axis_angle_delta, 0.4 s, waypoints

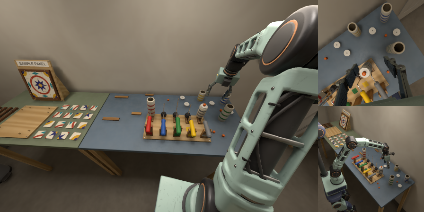R 596 -99 235, 20 -2 -98, -17 -99 -2, 85. Base. Camera -1 151 675, 68 14 -72, 21 -98 0

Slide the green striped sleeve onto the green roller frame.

position: 0.1 -12.3 -3.9; rotation: -0.04 0.16 -0.99 11.1
base: 0.0 0.0 0.0
